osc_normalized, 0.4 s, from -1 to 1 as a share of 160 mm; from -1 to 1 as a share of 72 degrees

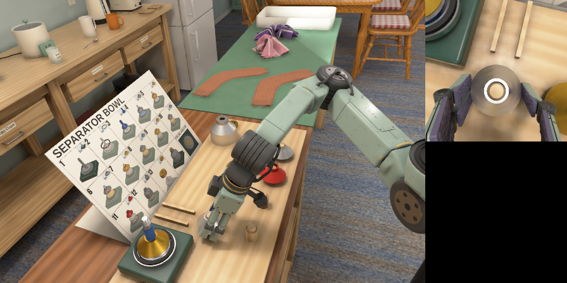R 664 116 37, 41 11 -91, 26 -97 0, 69. Base. Camera 418 532 648, 37 -70 -61, -91 -40 -9

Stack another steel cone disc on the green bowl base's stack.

[0.000, 0.000, 0.057, 0.000, 0.000, 0.000, -0.02, 0.000, 0.000, 0.000]
